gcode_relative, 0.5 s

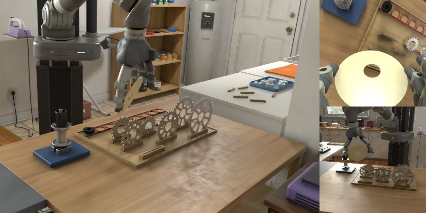R 737 205 216, -17 1 -99, -81 57 15, 135, tips 0 -82 176, 30 95 176, 0 77 179, -30 95 176. Base. Camera 1738 -1 529, -91 27 -32, 26 96 7

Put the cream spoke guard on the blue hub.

G91 G1 X-12.4 Y-61.2 Z31.1 A-18.4 B1.6 C16.8 S120.0
